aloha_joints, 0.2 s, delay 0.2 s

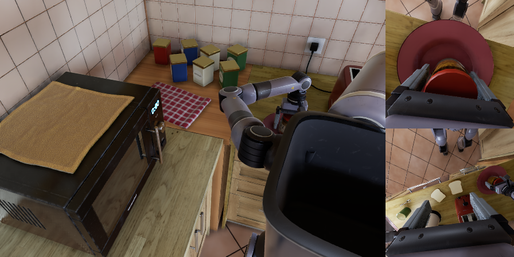R joints 154 20 -121 83 -32 98 -130, 374 -124 401, 0 0 -100, 0 100 0, 94. L joints 73 36 -76 86 -96 98 -118, 464 200 35, -17 -3 -99, -21 98 1, 94. Torso joints 420. Camera -461 181 844, 64 33 -69, 44 -90 -2
[1.274, 0.620, -1.325, 1.502, -1.668, 1.712, -2.067, 1.00, 2.689, 0.341, -2.111, 1.447, -0.564, 1.709, -2.266, 1.00, 0.420]

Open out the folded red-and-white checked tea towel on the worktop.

[1.362, 0.612, -1.305, 1.481, -1.605, 1.789, -2.068, 1.00, 2.690, 0.340, -2.111, 1.445, -0.563, 1.711, -2.267, 1.00, 0.420]
